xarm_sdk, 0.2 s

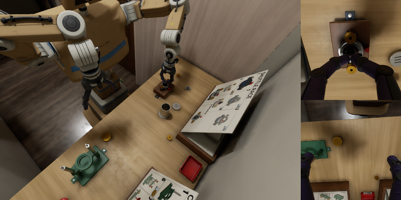R 368 -176 285, 0 0 -100, 0 100 0, 126, tips 0 -74 146, 0 74 147. L 405 227 97, 0 0 -100, 99 11 0, 0, tips 0 7 146, 0 -8 146. Base. Camera 744 -291 832, -35 40 -85, 69 72 6
right.set_servo_cartesian([368.1, -175.7, 285.0, -179.9, -0.1, 180.0])
right.set_gripper_position(850)
right.move_thumb(0.0, -74.4, 146.1)
right.move_index(0.0, 73.6, 146.7)
left.set_servo_cartesian([405.5, 227.4, 97.1, 180.0, 0.1, 96.3])
left.set_gripper_position(0)
left.move_thumb(0.0, 6.9, 145.6)
left.move_index(0.0, -8.3, 146.3)
base.move(0.0, 0.0, 0.0)

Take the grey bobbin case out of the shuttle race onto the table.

right.set_servo_cartesian([368.1, -175.5, 285.2, -180.0, -0.1, 180.0])
left.set_servo_cartesian([402.5, 217.2, 116.9, 180.0, 0.1, 91.3])
left.move_thumb(0.0, -3.7, 140.8)
left.move_index(0.0, 6.8, 138.9)
base.move(0.2, -0.1, 0.0)
